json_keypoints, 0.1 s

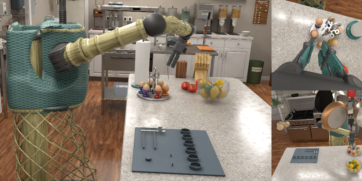R 718 49 242, -35 8 -93, 20 98 1, 21. Base. Camera 261 -2024 665, 11 95 -28, 99 -10 4
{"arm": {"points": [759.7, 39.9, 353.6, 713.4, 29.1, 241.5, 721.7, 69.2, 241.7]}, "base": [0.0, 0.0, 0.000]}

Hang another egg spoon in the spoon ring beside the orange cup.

{"arm": {"points": [758.7, 98.8, 361.2, 704.3, 81.7, 254.4, 703.4, 114.2, 254.6]}}
